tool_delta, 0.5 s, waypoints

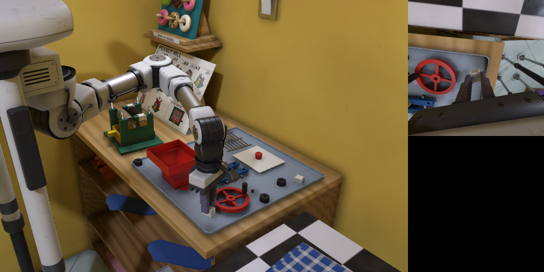R 15 629 822, 0 100 0, -56 0 -83, 20. Base. Camera 693, 0 46 89, 100 -1 0

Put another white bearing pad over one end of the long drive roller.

R371395402500500455480 B500500500
